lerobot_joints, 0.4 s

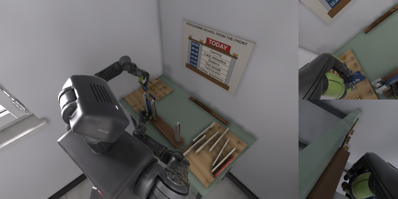R joints 33 -8 -92 74 -49 -57 10, 433 213 58, 96 -14 -23, 14 99 0, 0, tips 15 37 124, 16 56 126, 6 44 74, -10 40 66, -22 39 60. L joints 56 59 -43 108 65 -85 25, 492 293 240, -14 3 -99, -96 22 14, 2, tips 15 -38 124, 24 -54 126, 6 -55 125, -10 -42 56, -22 -42 51. Torso joints 427. Base. Camera -25 -291 939, 46 50 -73, 63 -76 -12
{"right_j1.pos": 32.7, "right_j2.pos": -8.3, "right_j3.pos": -91.9, "right_j4.pos": 74.1, "right_j5.pos": -48.9, "right_j6.pos": -56.9, "right_j7.pos": 10.2, "right_grip.pos": 0, "right_thumb_x.pos": 14.7, "right_thumb_y.pos": 37.3, "right_thumb_z.pos": 123.7, "right_index_x.pos": 16.3, "right_index_y.pos": 56.2, "right_index_z.pos": 125.9, "right_middle_x.pos": 6.3, "right_middle_y.pos": 43.6, "right_middle_z.pos": 74.5, "right_ring_x.pos": -9.7, "right_ring_y.pos": 40.2, "right_ring_z.pos": 66.3, "right_little_x.pos": -21.5, "right_little_y.pos": 39.2, "right_little_z.pos": 59.9, "left_j1.pos": 55.8, "left_j2.pos": 58.6, "left_j3.pos": -42.7, "left_j4.pos": 107.8, "left_j5.pos": 65.4, "left_j6.pos": -84.7, "left_j7.pos": 25.0, "left_grip.pos": 2, "left_thumb_x.pos": 14.7, "left_thumb_y.pos": -38.3, "left_thumb_z.pos": 124.2, "left_index_x.pos": 23.8, "left_index_y.pos": -54.2, "left_index_z.pos": 125.8, "left_middle_x.pos": 5.8, "left_middle_y.pos": -55.4, "left_middle_z.pos": 124.6, "left_ring_x.pos": -9.9, "left_ring_y.pos": -42.4, "left_ring_z.pos": 55.8, "left_little_x.pos": -21.9, "left_little_y.pos": -42.1, "left_little_z.pos": 50.5, "t1.pos": 427.1, "forward.pos": 0.0, "left.pos": 0.0, "turn_left.pos": 0.0}

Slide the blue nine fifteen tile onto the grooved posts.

{"right_j1.pos": 32.7, "right_j2.pos": -8.4, "right_j3.pos": -91.9, "right_j4.pos": 74.0, "right_j5.pos": -48.9, "right_j6.pos": -57.0, "right_j7.pos": 10.1, "right_grip.pos": 1, "right_thumb_x.pos": 14.7, "right_thumb_y.pos": 38.4, "right_thumb_z.pos": 124.7, "right_index_x.pos": 16.2, "right_index_y.pos": 56.5, "right_index_z.pos": 125.8, "right_middle_x.pos": 6.5, "right_middle_y.pos": 43.6, "right_middle_z.pos": 74.7, "right_ring_x.pos": -9.7, "right_ring_y.pos": 39.5, "right_ring_z.pos": 66.3, "right_little_x.pos": -21.4, "right_little_y.pos": 39.3, "right_little_z.pos": 59.9, "left_j1.pos": 62.4, "left_j2.pos": 51.7, "left_j3.pos": -43.5, "left_j4.pos": 119.0, "left_j5.pos": 65.2, "left_j6.pos": -97.4, "left_j7.pos": 39.7, "left_grip.pos": 0, "left_thumb_x.pos": 16.1, "left_thumb_y.pos": -49.4, "left_thumb_z.pos": 120.6, "left_index_x.pos": 22.9, "left_index_y.pos": -47.4, "left_index_z.pos": 123.1, "left_middle_x.pos": 5.5, "left_middle_y.pos": -51.0, "left_middle_z.pos": 122.4, "left_ring_x.pos": -10.0, "left_ring_y.pos": -42.6, "left_ring_z.pos": 55.8, "left_little_x.pos": -21.2, "left_little_y.pos": -41.2, "left_little_z.pos": 50.9, "t1.pos": 427.1, "forward.pos": -0.1, "left.pos": 0.0, "turn_left.pos": 0.0}
